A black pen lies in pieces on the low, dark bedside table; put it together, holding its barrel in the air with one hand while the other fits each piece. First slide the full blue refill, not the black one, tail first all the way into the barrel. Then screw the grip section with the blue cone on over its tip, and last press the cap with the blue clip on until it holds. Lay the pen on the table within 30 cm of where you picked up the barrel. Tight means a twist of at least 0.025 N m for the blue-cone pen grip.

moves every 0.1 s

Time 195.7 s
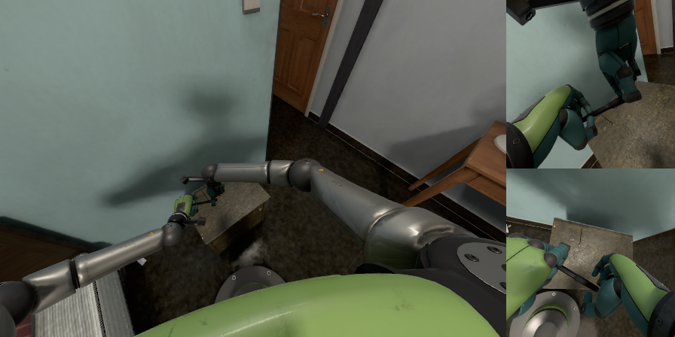C554 R456683338502587450482550585020t517522606i517572608m506543574r490539564l479539558e538601320 L436683335513592537521534408000t517464606i519445608m506455563r490457556l478459551e380604245

Rr500501501l500500502
R501498502r500501501
R503494504
R509488509
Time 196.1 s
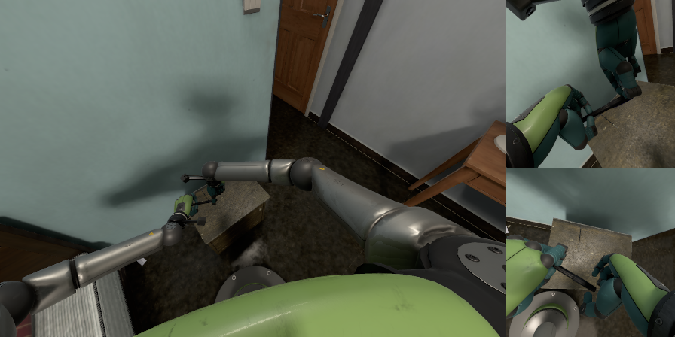C554 R457681339502587450482550585020t517522607i517572608m506543574r491540566l479539560e539601321 L436683335513592537521534408000t517464606i519445608m506455563r490457556l478459551e380604245

R517483513 L500501500
R529482517 L502507500499499500500
R539486517 L505515500497496499500e508506508
R547492516 L509528500493492498500
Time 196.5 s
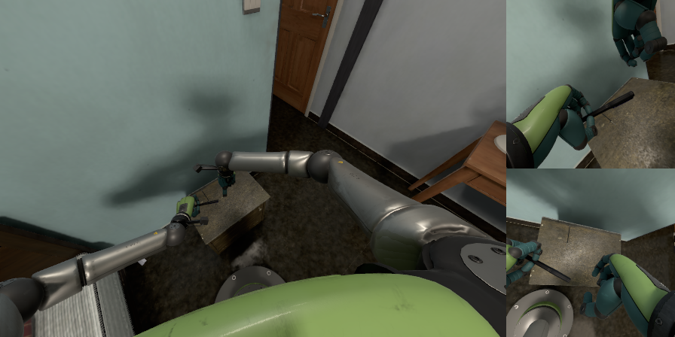C554 R471675346502587450482549585020t517522607i517572608m506543574r491540566l479539560e551597325 L437688335512593535525531408000t517464606i519445608m506455563r490457556l478459551e382606247

R545496514e541492504 L512540501490489497500
R536499510e531493502 L514549500487486496500
R522500506 L515552501487485496500
R510500503 L515553500487486497500e543524518
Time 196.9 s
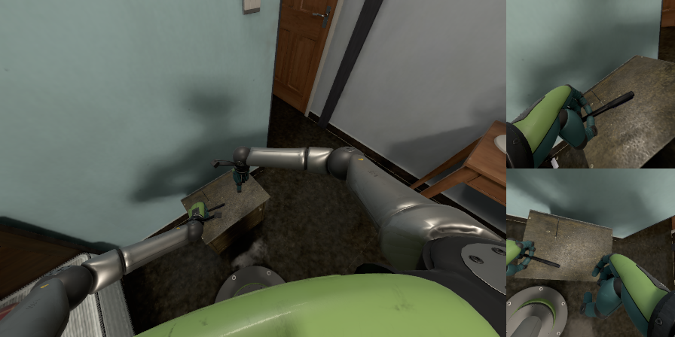C554 R484674350502587450482550585020t516522607i517572608m506543574r491540566l479539560e565595325 L444711334513597519546511412000t517464606i519445608m506455563r490457556l478459551e396616253

R503500501 L514552500487486497500e545520518
L511546500489488497500e544517515
L509540500492491498500e541514511
L504527501496495499500
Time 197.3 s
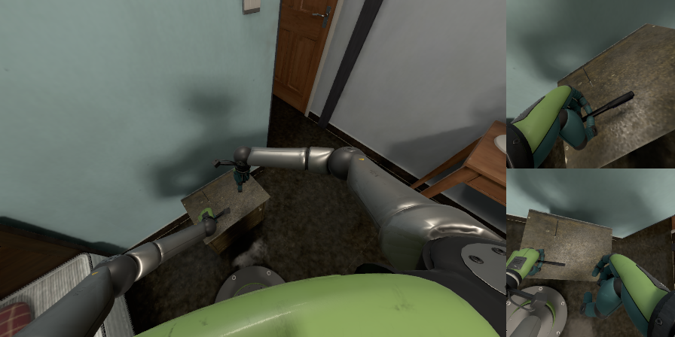C554 R485674350502586450482550585020t517522607i517572608m506543574r491540566l479539560e565595326 L449730334515599507559497419000t517464606i519445608m506455563r490457556l478459551e416624260

L501515500498498500500
L500506499
hold
hold
hold
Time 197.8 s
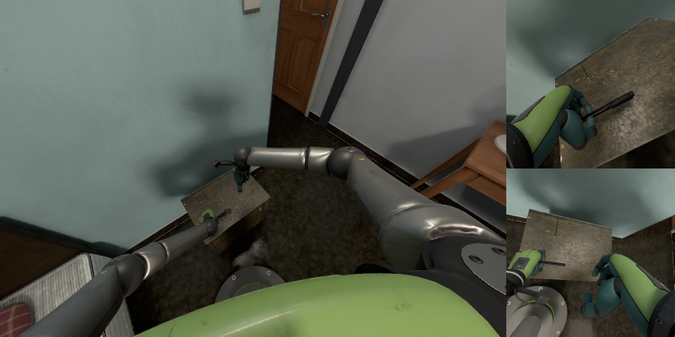C554 R485674350502586450482550585020t517522607i517572608m506543574r491540566l479539560e565595326 L449732334515599506560496420000t517464606i519445608m506455563r490457556l478459551e420625261

L500506501498499502500t501488493i502512492
L500512501497498504500t501489494
L501514501497499504500t501490494i502511493
L500512500498499503500t502491495i500510494
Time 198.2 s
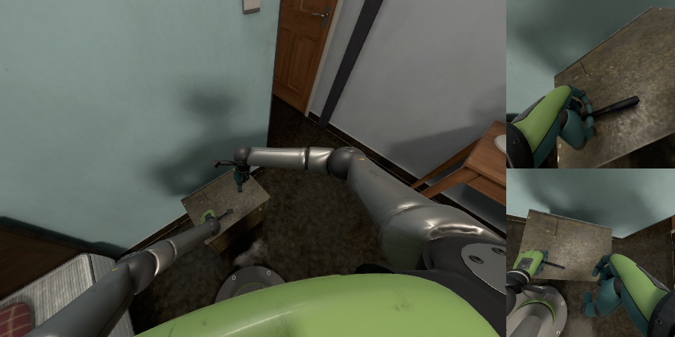C554 R484674350502586450482550585020t517522607i517572608m506543574r491540566l479539560e565595325 L448736334511599503561496421000t515464606i521446608m506455563r490457556l478459551e427626263

L500508500499499502500
L500505499
L500503499
hold
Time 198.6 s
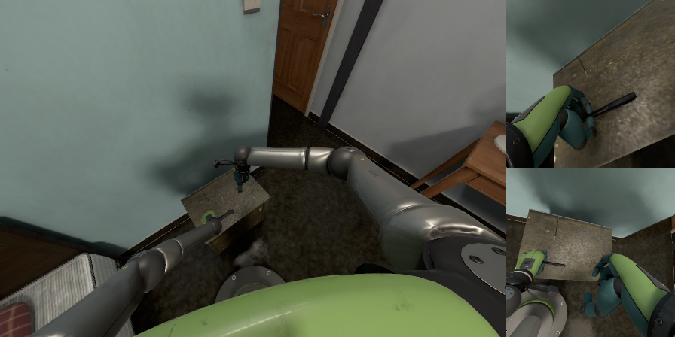C554 R484674350502586450482550585020t517522607i517572608m506543574r491540566l479539560e565595326 L448739334509600502562496422000t516464606i519445608m506455563r490457556l478459551e432627264

hold
L500503500
L500505500
hold
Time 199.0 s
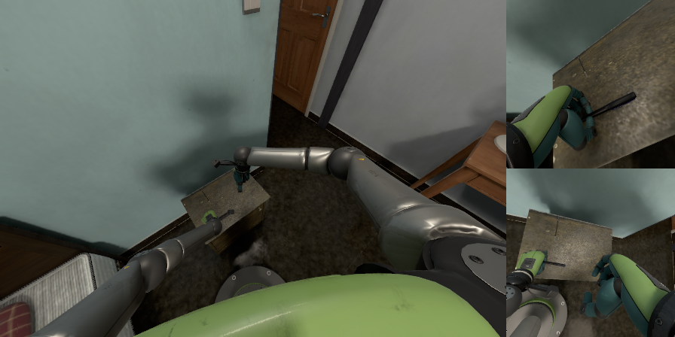C554 R484674350502586450482550585020t517522607i517572608m506543574r491540566l479539560e565595326 L448740334509600502562496422000t516464605i520446607m506455563r490457556l478459551e433627264

Lt502491497i501508496
hold
hold
L500503499t501496499i500504498
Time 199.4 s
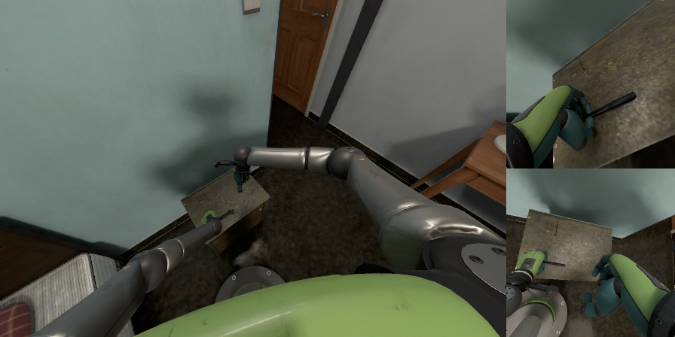C554 R484674350502586450482550585020t517522607i517572608m506543574r491540566l479539560e565595326 L448740334509600502562496422000t516464605i519446607m506455563r490457556l478459551e433627264

L500502499t501500500i500501500
Lt500501500i500499500
Lt500502500i500499500
L500502499t500503501i500498500
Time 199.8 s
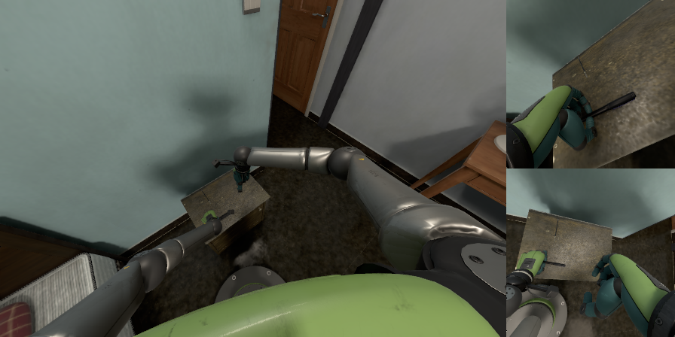C554 R484674350502586450482550585020t517522607i517572608m506543574r491540566l479539560e565595326 L448740334509600502562496422000t515465605i519444607m506455563r490457556l478459551e433627264

Lt500504501i500497500
Lt500510501i499488500m500501504r500502503l500501503
Lt501512502i498484501m500502507r500501503
Lt501506501i497484501m500501509r500502507l501502506
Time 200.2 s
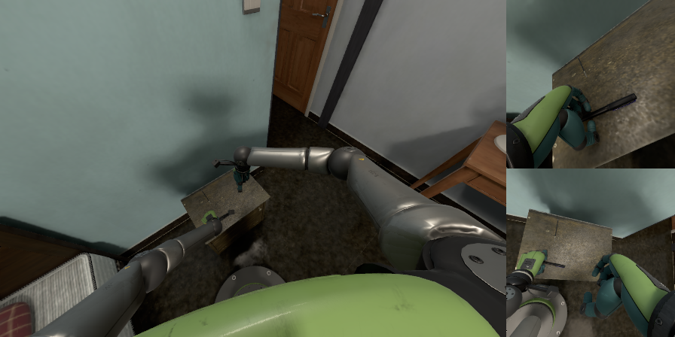C554 R484674350502586450482550585020t517522607i517572608m506543574r491540566l479539560e565595326 L449740334509600502562496422010t515472606i519439606m506456565r490458557l478459552e433627264

Lt501500500i497488501r500500504l501501504
L499500500t501499500i499497501m500499505r500502506l501501505
L499498500t501496499i501506500m500500501r500501502l500500502
L498494500t501493498i502512498m500500497r500500499l500499499
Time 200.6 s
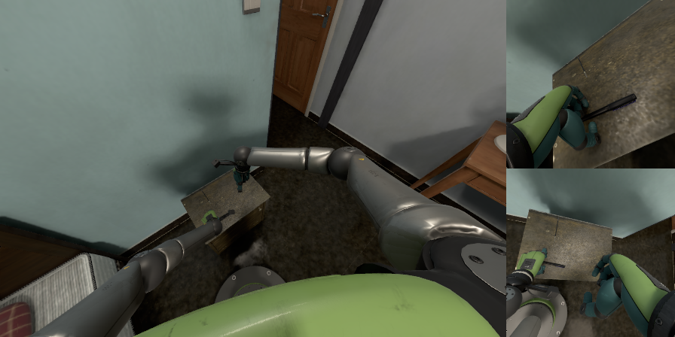C554 R484674350502586450482550585020t517522607i517572608m506543574r491540566l479539560e565595326 L448739334509600502562496422018t517475606i517429607m506457573r490460564l479461558e432627264

L499486500t501492497i502512497m500500497r500500497l501500497
L498478499t501493498m500500497r500500497l501499497e468493497
L493470495t500505502i499494503m500500502r500501503l500501503e458490495
L488464490r500500504l500501503e452487490
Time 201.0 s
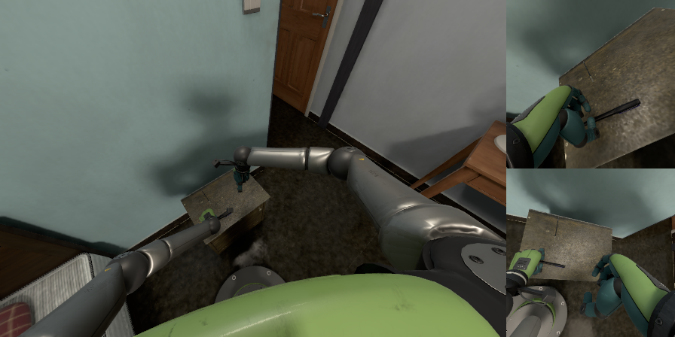C554 R484674350502586450482550585020t517522607i517572608m506543574r491540566l479539560e565595325 L447730333509600502562496422005t518468604i519439605m506457570r490460562l479460556e419624262

L484459486t499507502e450484486
L482456485m500500503l500500502e452482485
L482456485e456480485
L484461485e464481486
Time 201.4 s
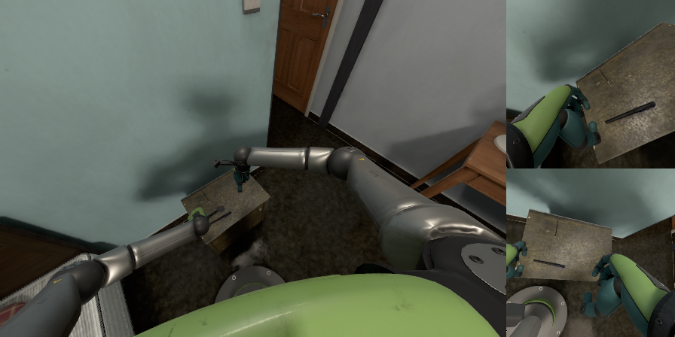C554 R484674350502586450482550585020t517522607i517572608m506543574r491540566l479539560e565595326 L440711326509600502562496422015t517475606i517432608m506457574r490460566l478461560e399616255

L488471490
L492482494
L497493497
L498498499
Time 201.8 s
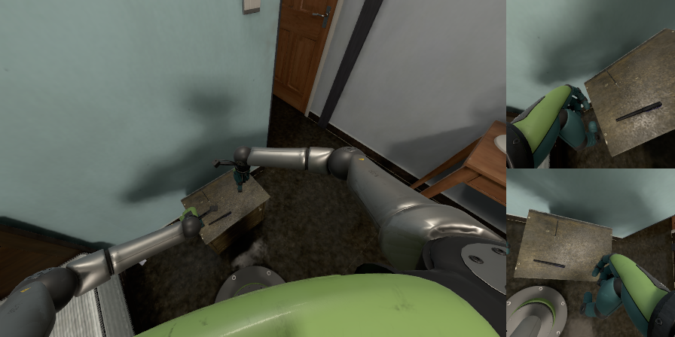C554 R484674350502586450482550585020t517522607i517572608m506543574r491540566l479539560e565595325 L436703323509600502562496422015t517475606i517432608m506457574r490460566l478461560e391612252

hold
hold
hold
hold
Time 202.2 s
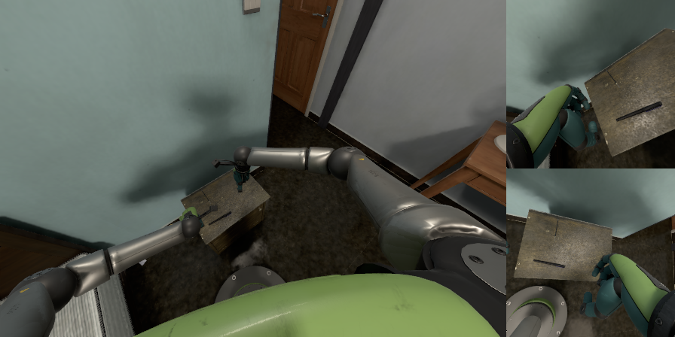C554 R485674350502586450482550585020t517522607i517572608m506543574r491540566l479539560e565595325 L436702323509600502562496422015t517475606i517432608m506457574r490460566l478461560e391612252

hold
hold
hold
hold
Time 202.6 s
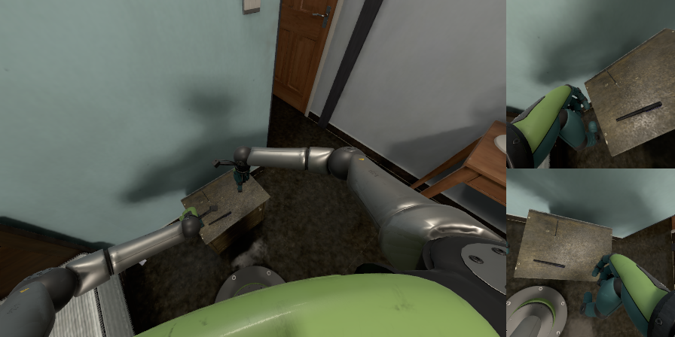C554 R484674350502586450482550585020t517522607i517572608m506543574r491540566l479539560e565595326 L436702323509600502562496422015t517475606i517432608m506457574r490460566l478461560e391612252

done
